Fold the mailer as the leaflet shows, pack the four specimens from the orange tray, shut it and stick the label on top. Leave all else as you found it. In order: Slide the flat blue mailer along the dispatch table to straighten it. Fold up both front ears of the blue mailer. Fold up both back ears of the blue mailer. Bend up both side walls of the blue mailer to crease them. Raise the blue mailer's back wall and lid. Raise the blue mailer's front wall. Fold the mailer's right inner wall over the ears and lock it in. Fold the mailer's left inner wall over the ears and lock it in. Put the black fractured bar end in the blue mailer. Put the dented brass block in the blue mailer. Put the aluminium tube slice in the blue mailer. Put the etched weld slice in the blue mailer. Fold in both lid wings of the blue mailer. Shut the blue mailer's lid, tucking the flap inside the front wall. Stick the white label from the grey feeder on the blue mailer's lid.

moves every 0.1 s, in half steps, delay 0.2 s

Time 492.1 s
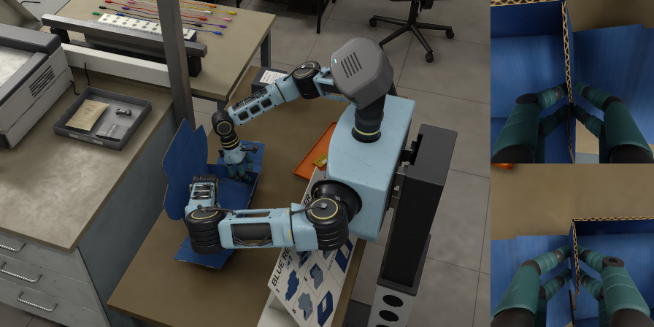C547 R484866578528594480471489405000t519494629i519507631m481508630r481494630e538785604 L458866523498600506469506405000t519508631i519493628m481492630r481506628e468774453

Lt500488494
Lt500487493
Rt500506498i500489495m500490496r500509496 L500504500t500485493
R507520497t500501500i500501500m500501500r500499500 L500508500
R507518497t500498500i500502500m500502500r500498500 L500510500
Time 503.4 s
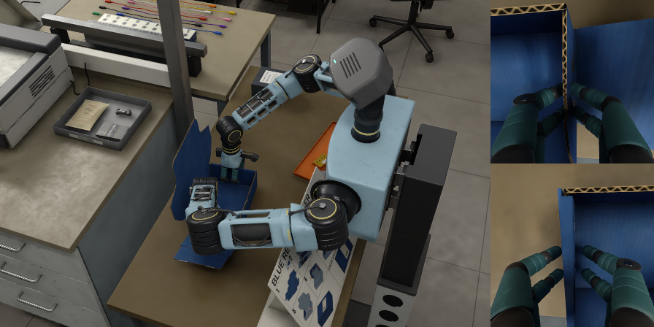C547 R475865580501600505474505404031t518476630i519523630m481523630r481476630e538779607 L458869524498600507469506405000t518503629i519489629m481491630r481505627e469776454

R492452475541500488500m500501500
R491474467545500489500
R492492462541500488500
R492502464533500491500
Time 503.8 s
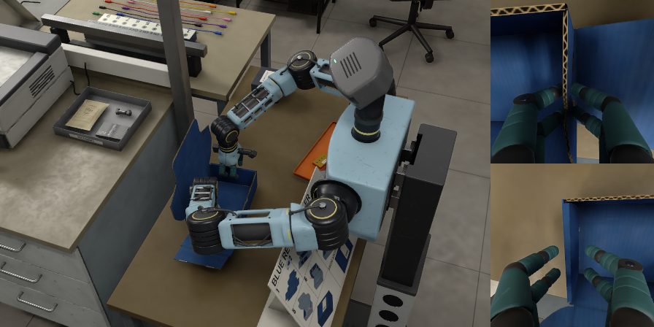C547 R474855578507597525475526407034t518474631i519525631m481525631r481475631e530776601 L458869524498600507469506405000t518503629i519489629m481491630r481505627e469776454

R495510476521500494500e467504449
R497518488
R500526500
R501532504
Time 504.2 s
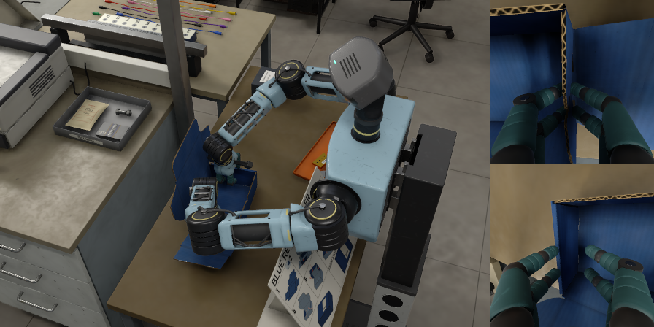C547 R473856573512590543477544413034t518474631i519525631m481525631r481475631e523776591 L458869523498600507469506405000t518503629i519489629m481491630r481505627e469776454

R502528506
Rr500500501
R504526509t500504500i500495499m500495499r500506500
R504522509t500507499i500492498m500492498r500510499
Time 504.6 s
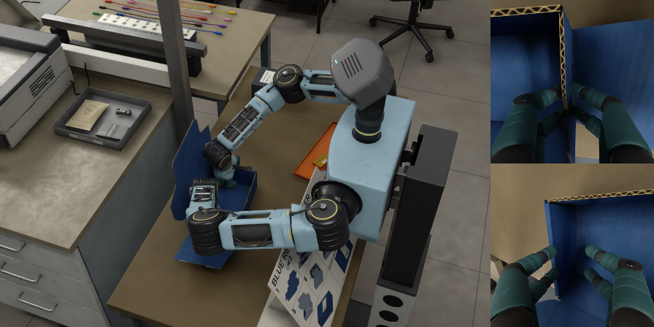C547 R473857572512589545477546415038t518471630i519525631m481525631r481472630e522778589 L458869523498600507469506405000t518503629i519489629m481491630r481505627e469776454

R503502507
R503482503490500502500i500495499m500495499
R499476492471500507500r500508499
R496474478451500513500
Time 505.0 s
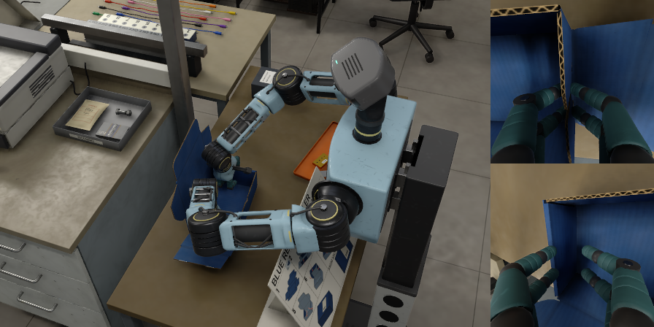C547 R473857573512588545477547415028t518474630i519519629m481519629r481474630e522777590 L458869523498600507469506405000t518503629i519489629m481491630r481505627e469776454

R495478472442500516500t500497501i500508502m500508502r500495501
R495486472444500516500r500494502
R495492476453500512500i500508502
R496500478465500509500t500498501
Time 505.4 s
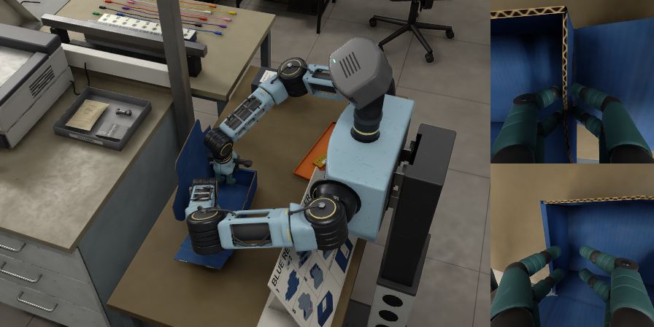C547 R472854569506598521474522406027t518477630i519520630m481520630r481478630e529776600 L458869523498600507469506405000t518503629i519489629m481491630r481506627e469776454

R496518480477500507500e512512508
R497542482e499518492
R499578486
R498602490
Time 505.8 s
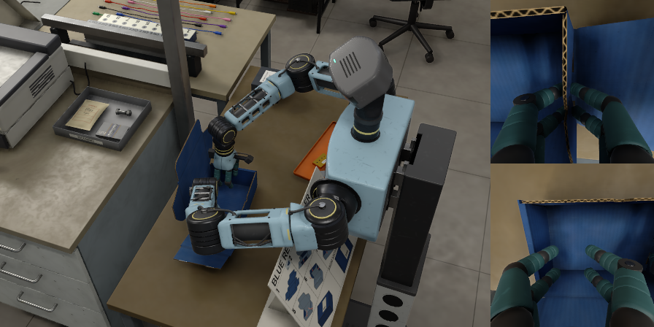C547 R471855565500600502474502404036t518474631i519526631m481525631r481475631e533778603 L458869524498600507469506405000t518503629i519489629m481491630r481506627e469776454

R502596493
R503570497
R502538499
R502516499
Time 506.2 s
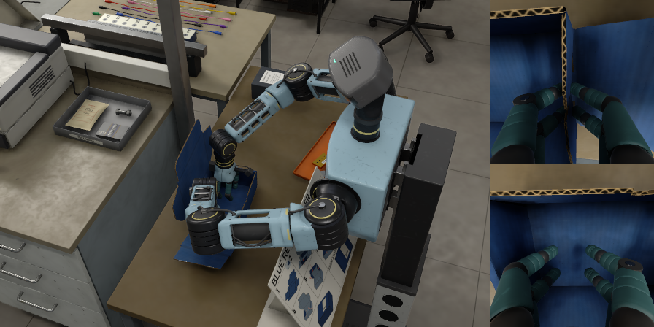C547 R470870563500600501474501404036t518474631i519526631m481526631r481474631e531786598 L458869523498600507469506405000t518503629i519489629m481491630r481506627e469776454

hold
hold
Lt500501501i500507498m500506498r500496499
Rm500501501 L501504497t500501500i500499500m500499500r500501500
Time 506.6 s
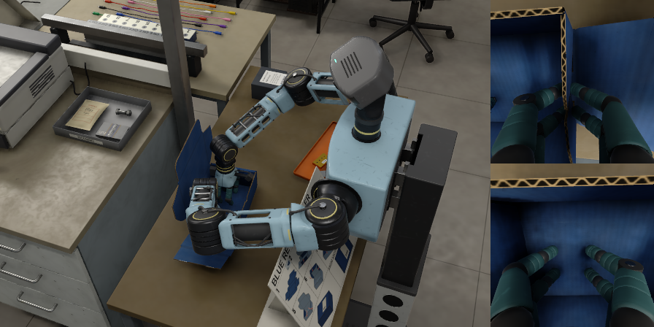C547 R470872563500600501474501404036t518474631i519525631m481525631r481474631e531786597 L458869523498600507469506405000t518503629i519489629m481491630r481506628e469776454

Rt501501500 L501502497t500502500i500498500m500498500r500502500
Ri500501501m500502501 L500500500t500503499i500495500m500496500r500504500
L500498500t500514500i500489500m500489500r500512501
Ri500502501 L500490500t501527501i500476501m500478500r500525502
L502464495503498497500t501523502i500482501m500481501r500521503
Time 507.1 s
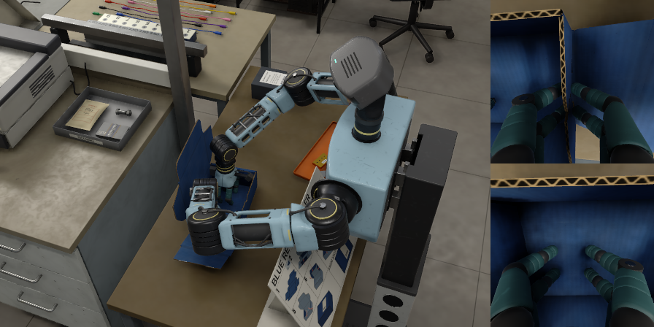C547 R470872563500600501474501403035t519474631i519525631m481525631r481474631e531786597 L458869523498600506469506405004t518506629i519486630m481488630r481508628e469776454

Rt500501500 L503434492509496494500i500490501r500515502
L506410487512494491500t500505501e490454446
Rm500503501r500499500 L504402477515492490500e493450432
Ri500502501 L494422446519494488500t500501500r500502500
